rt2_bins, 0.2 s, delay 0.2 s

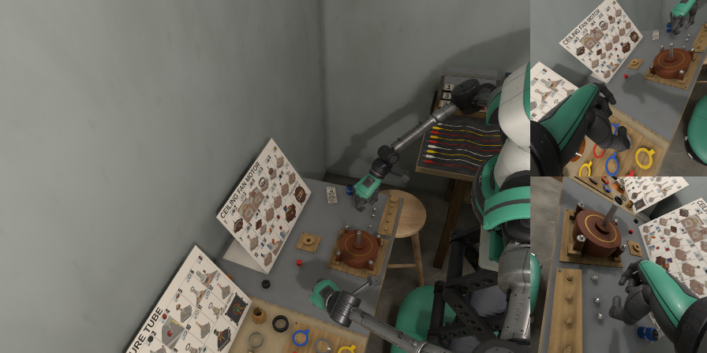R 416 -159 57, 0 0 -100, 55 83 0, 13, tips 17 28 106, 17 67 108, 6 44 74, -10 40 66, -21 39 59. L 400 319 188, -11 -14 -98, -82 58 1, 31, tips 16 -15 107, 16 -78 108, 6 -44 75, -10 -40 66, -22 -39 59. Base. Camera 238 836 1235, 37 -62 -70, -91 -39 -13

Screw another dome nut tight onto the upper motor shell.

0 125 119 118 128 128 123 222 128 128 128 128 128 128 128 128 128 128 128 128 128 128 128 128 128 128 128 128 128 171 128 128 128 128 128 128 128 128 128 128 128 128 128 128 128 128 128 128
